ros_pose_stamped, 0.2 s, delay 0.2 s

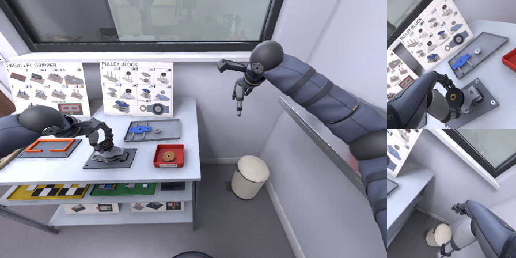R 619 -112 203, 0 0 -100, 100 0 0, 96, tips 15 -12 123, 21 106 124, 4 106 125, -13 107 122, -28 104 102. L 457 389 94, 0 0 -100, -99 -12 0, 47, tips 15 -14 124, 24 -76 125, 7 -76 125, -10 -42 56, -22 -41 51. Base. Camera 134 9 491, 74 8 -66, 11 -99 0
right_pose: {position: {x: 0.6191, y: -0.1120, z: 0.2030}, orientation: {x: -0.707, y: -0.707, z: 0.000, w: 0.000}}
right_gripper: {position: 0.0960}
right_thumb: {thumb_x: 0.0150, thumb_y: -0.0120, thumb_z: 0.1231}
right_index: {index_x: 0.0211, index_y: 0.1056, index_z: 0.1242}
right_middle: {middle_x: 0.0040, middle_y: 0.1063, middle_z: 0.1253}
right_ring: {ring_x: -0.0125, ring_y: 0.1067, ring_z: 0.1216}
right_little: {little_x: -0.0281, little_y: 0.1043, little_z: 0.1022}
left_pose: {position: {x: 0.4570, y: 0.3889, z: 0.0935}, orientation: {x: 0.749, y: -0.662, z: 0.000, w: 0.001}}
left_gripper: {position: 0.0473}
left_thumb: {thumb_x: 0.0147, thumb_y: -0.0141, thumb_z: 0.1242}
left_index: {index_x: 0.0236, index_y: -0.0765, index_z: 0.1253}
left_middle: {middle_x: 0.0065, middle_y: -0.0762, middle_z: 0.1252}
left_ring: {ring_x: -0.0103, ring_y: -0.0421, ring_z: 0.0562}
left_little: {little_x: -0.0217, little_y: -0.0415, little_z: 0.0511}
base: {forward: 0.0000, left: 0.0000, turn_left: 0.000}

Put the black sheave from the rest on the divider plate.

right_pose: {position: {x: 0.6191, y: -0.1121, z: 0.2030}, orientation: {x: -0.707, y: -0.707, z: 0.000, w: 0.000}}
left_pose: {position: {x: 0.4564, y: 0.3889, z: 0.0770}, orientation: {x: 0.749, y: -0.662, z: 0.000, w: 0.001}}
left_gripper: {position: 0.0318}
left_thumb: {thumb_x: 0.0178, thumb_y: -0.0401, thumb_z: 0.1193}
left_index: {index_x: 0.0226, index_y: -0.0635, index_z: 0.1233}
left_middle: {middle_x: 0.0055, middle_y: -0.0642, middle_z: 0.1222}
left_ring: {ring_x: -0.0105, ring_y: -0.0424, ring_z: 0.0559}
left_little: {little_x: -0.0213, little_y: -0.0415, little_z: 0.0510}
